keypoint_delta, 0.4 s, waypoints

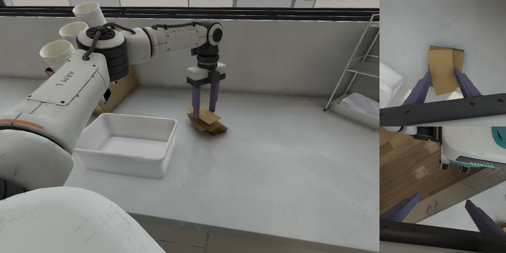R 239 55 -39, 0 100 0, -71 0 71, 128. L 54 341 570, -1 100 0, 82 1 58, 64. Base. Head 45 36. Camera 413, 0 58 81, 100 0 0

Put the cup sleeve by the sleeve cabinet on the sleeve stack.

R500501500499500501499500501 L515514498506500485498500515 B500500500
